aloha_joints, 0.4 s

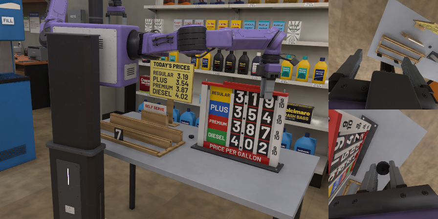R joints 80 136 99 94 -47 -111 -120, 123 -710 338, 0 0 -100, -90 -43 0, 29. L joints 153 16 33 72 9 -111 61, 530 180 563, 0 0 -100, 0 -100 0, 94. Torso joints 822. Base. Camera -1044 -727 558, 91 33 -26, 36 -93 4
[2.668, 0.273, 0.580, 1.263, 0.162, -1.940, 1.066, 1.00, 1.389, 2.367, 1.729, 1.648, -0.813, -1.936, -2.096, 0.31, 0.822, 0.000, 0.000, 0.000]

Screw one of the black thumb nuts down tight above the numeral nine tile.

[2.667, 0.271, 0.580, 1.258, 0.166, -1.945, 1.067, 1.00, 1.198, 2.111, 2.100, 1.313, -0.609, -2.284, -2.182, 0.20, 0.821, 0.000, 0.000, 0.001]
